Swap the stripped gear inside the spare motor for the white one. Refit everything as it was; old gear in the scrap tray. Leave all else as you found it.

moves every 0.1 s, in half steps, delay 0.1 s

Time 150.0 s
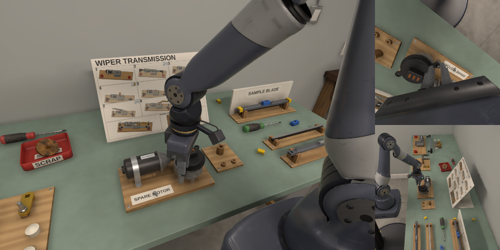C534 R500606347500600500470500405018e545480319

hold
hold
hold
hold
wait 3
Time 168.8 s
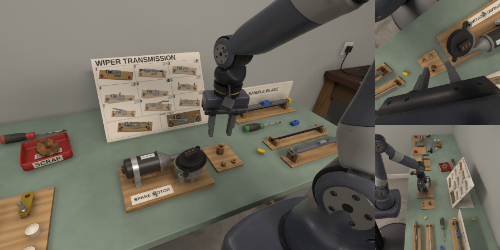C534 R524591368501600504400501495042e562476315

R445498480503598492500
R447500479503598489500
R445510478505594485500
R448518478506584480500
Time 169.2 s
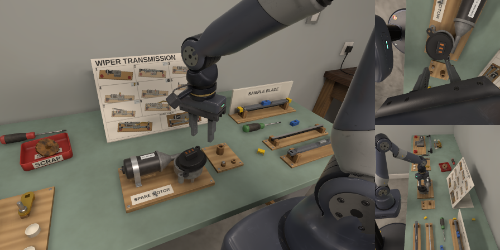C534 R512591363511599502423507564042e555477317

R459520484506562480500
R475516488502540484500
R490508493500520492500
hold
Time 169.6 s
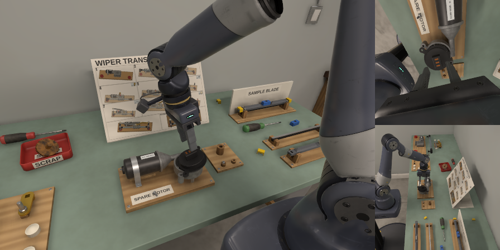C534 R504595360525597498457513589042e542482323

hold
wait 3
R503500500
hold
hold
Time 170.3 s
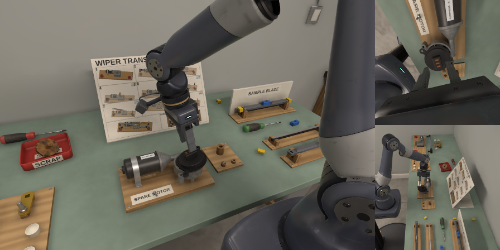C534 R504595360525597498457513590042e542482323

R504502502500502500500
R507516502
R511530500500504497500
R511534500
R511530500
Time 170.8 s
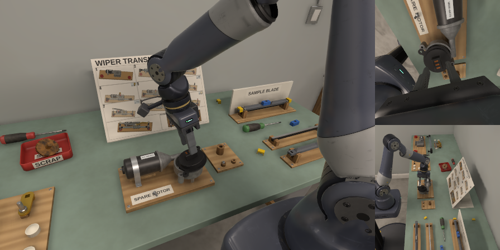C534 R505598360526597498459513590042e540484325

R508520500
R507514499
hold
hold
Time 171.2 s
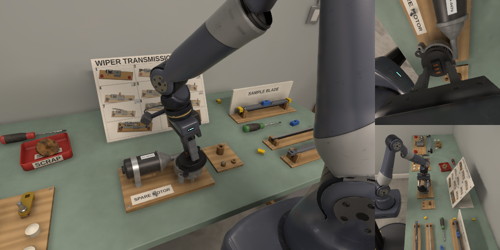C534 R506604360526596497460513591042e538485327

hold
R501500501500500500497
hold
R501498499500500500497
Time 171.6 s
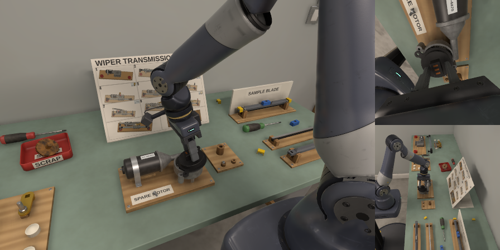C534 R506604360526596498460513591039e538485327

hold
R503498500500500500497
R503500500
R503500500500500500497
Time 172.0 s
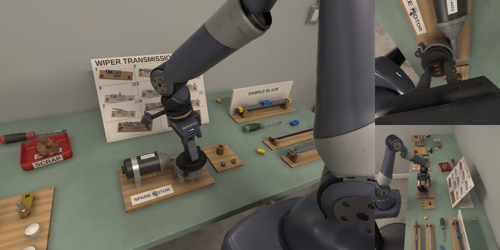C534 R506604360526596498460513591033e538485327

hold
R501498499501500501497
hold
R503500500500500500497
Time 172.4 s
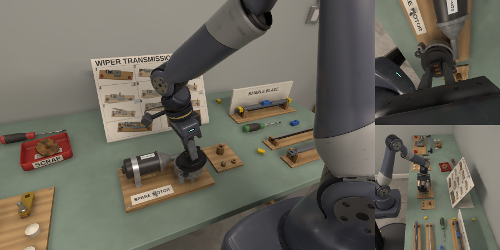C534 R506604360526597498460513591027e538485327

R501500501
R500500500500500500497
R501498499
hold
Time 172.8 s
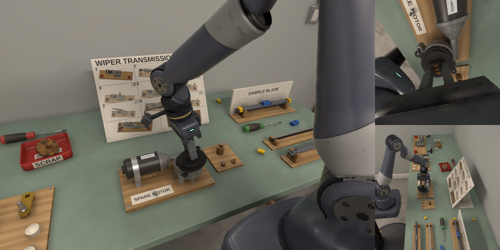C534 R506604360526596498460513591024e538485327

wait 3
R503492500
R501486501500500503500
R500482500500502511500
R500484500502504520500
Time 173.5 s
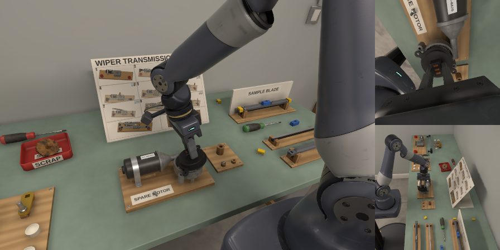C534 R506602360525597498460513591024e539484326

R499488501504504524500
R499494501504504527500
R499502501504502524500
R500506500502502517500
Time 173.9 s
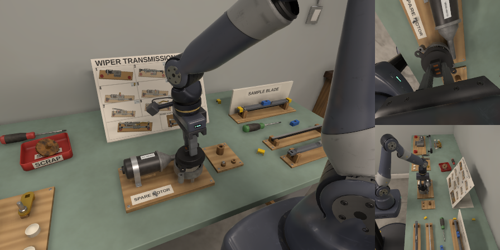C534 R506600360508600499461504592024e546481323

R500508500501502510500
R500508500
hold
hold
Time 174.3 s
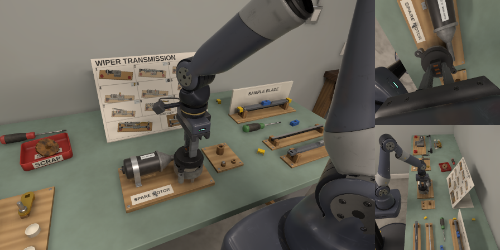C534 R505602361500600501462499592024e548480322

hold
R503504500
R504508499501498499500
R504508499
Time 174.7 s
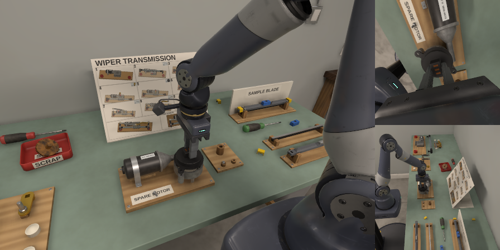C534 R505603360500600501462499592024e548480323

R501508499500500500500
R501506501
R501506501
R503506500
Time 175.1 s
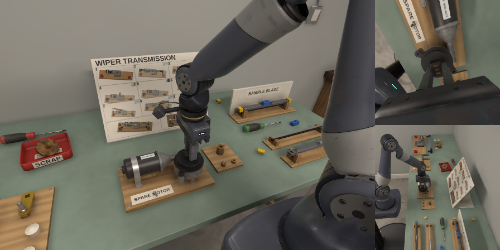C534 R505605360500600501461499592024e547481324

R501504499
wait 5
R500498500
hold
hold
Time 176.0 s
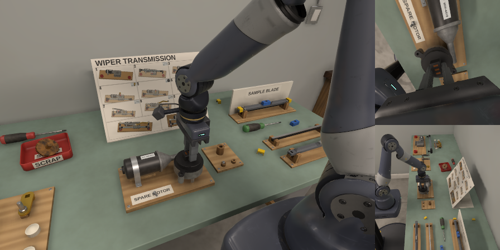C534 R505605360501600501461499592024e546481324

hold
R501500499500500500511
hold
hold
hold
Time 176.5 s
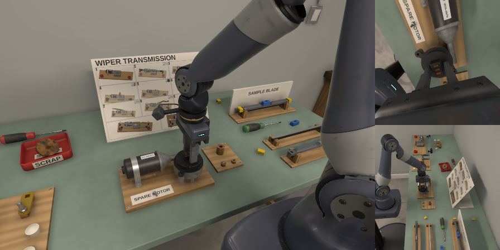C534 R505605360501600501461499592035e546481324

R501492501
R503482500
R506470500500488500500
R514460503499464501500
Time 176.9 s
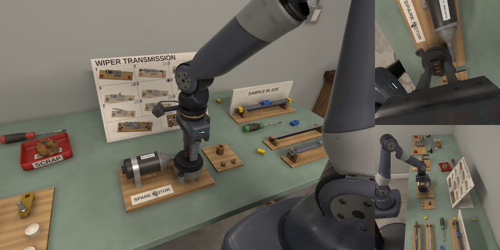C534 R505603360501600501460499592035e547481323

R528464509499438501486
R542482515499414501500
R549498519499402499500
R553502521500396500500
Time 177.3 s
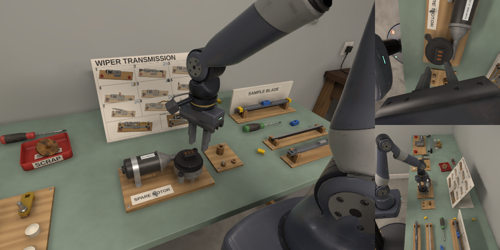C534 R512597363500600500419500559035e553478320

R552502520500398500500
R552502520501398499500
R552504520501394499500
R551508518500394500500
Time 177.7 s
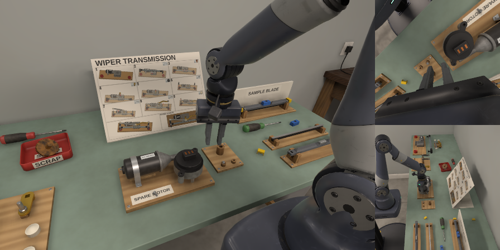C534 R523598367500600500401500486021e558478320

R545522515500396500500
R538540514501396499500
R529552511501406499500
R522556509500420500500
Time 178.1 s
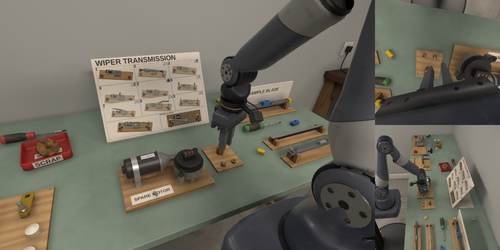C534 R532604371500600500440500420021e559478324

R515552505500446500500
R508546500500474500500
R503530500
R503514500
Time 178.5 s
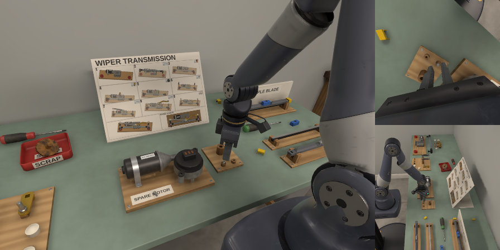C534 R535616372500600499470499405021e555482334

R501502499
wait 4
R500500500
hold
hold
hold
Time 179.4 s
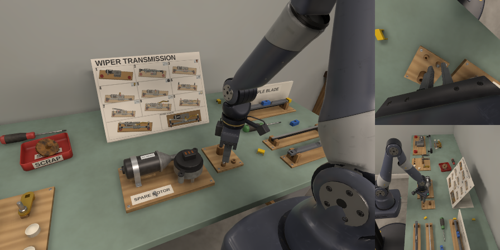C534 R535617372500600500469500405021e554483336

R500510500
R500520500
R500520500
R501516499
R503510500
